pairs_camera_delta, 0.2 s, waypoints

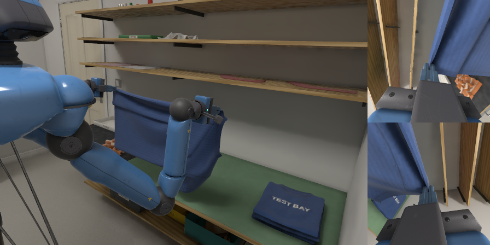R 124 -49 926, 58 -4 81, 15 -98 -16, 3. L -380 -181 1282, 59 -4 80, -15 98 16, 4. Base. Camera 758, 4 -95 -30

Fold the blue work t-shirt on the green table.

R: position x=+0 y=+0 z=+0 rotation rx=+0.1 ry=+0.1 rz=-0.1 grip=-3 | L: position x=+0 y=+0 z=+0 rotation rx=+0.1 ry=+0.0 rz=-0.1 grip=-4 | base forward=-12 left=+8 turn_left=+0.0
